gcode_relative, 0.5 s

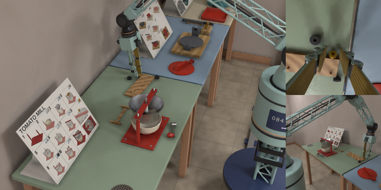R -39 -861 36, 2 21 -98, -100 10 0, 40. Base. Camera 1757 -106 1270, -75 -30 -59, -37 93 0

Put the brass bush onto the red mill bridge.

G91 G1 X-0.2 Y1.3 Z-5.7
